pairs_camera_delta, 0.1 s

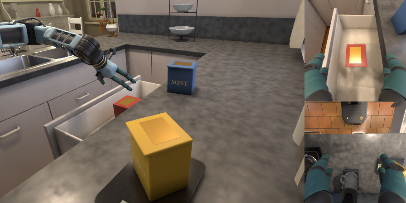R -321 9 185, 2 89 46, 52 -40 75, 112, tips 19 -66 131, 19 66 131, -19 66 131, -19 -66 131. L -149 -83 852, 34 45 82, 86 22 -47, 112, tips 19 75 126, 19 -75 125, -19 -75 125, -19 76 126. Camera 1283, -2 -89 -46

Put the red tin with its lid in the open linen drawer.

done
